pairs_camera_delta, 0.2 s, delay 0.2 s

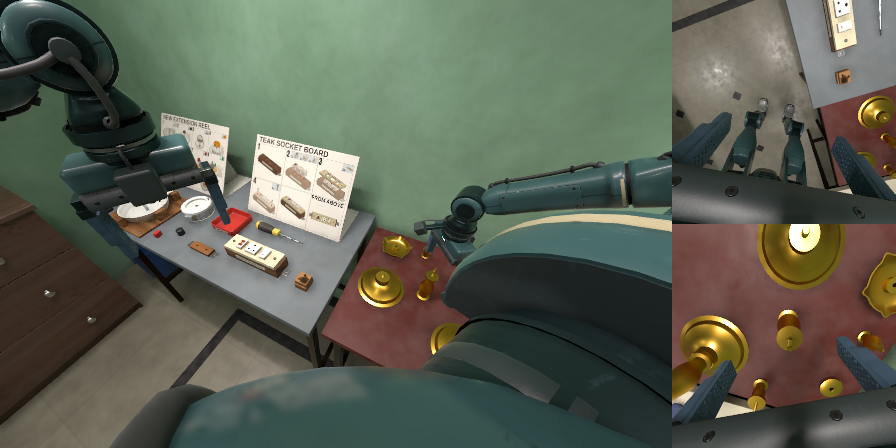R 279 112 619, 0 74 68, -14 -67 73, 110. L -222 9 328, 0 73 68, 84 -37 40, 110. Base. Camera 672, 0 -73 -68

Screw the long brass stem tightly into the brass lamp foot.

R: position x=+0 y=+4 z=+6 rotation rx=+0.2 ry=-0.4 rz=-0.2 | L: position x=+0 y=+0 z=+0
